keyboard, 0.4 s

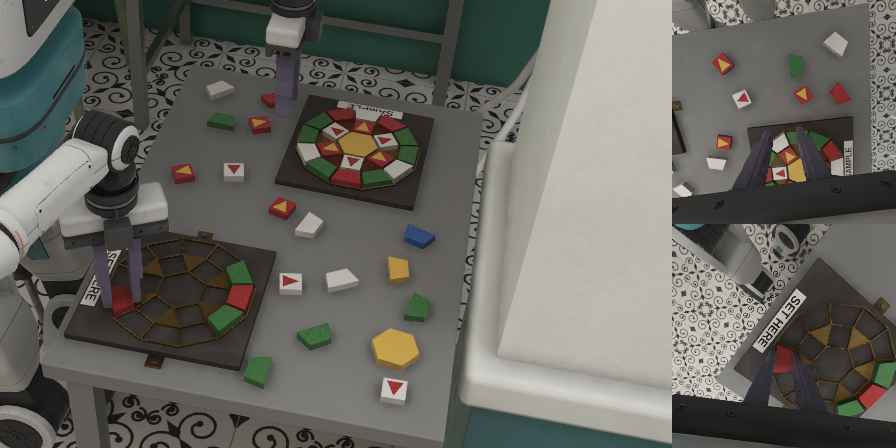R -208 1017 943, 0 100 0, 94 0 34, 26. L -3 946 1301, 0 100 0, 18 0 98, 37. Base. Camera 1896, 5 68 73, 100 -8 0

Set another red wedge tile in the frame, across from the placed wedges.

R> z15
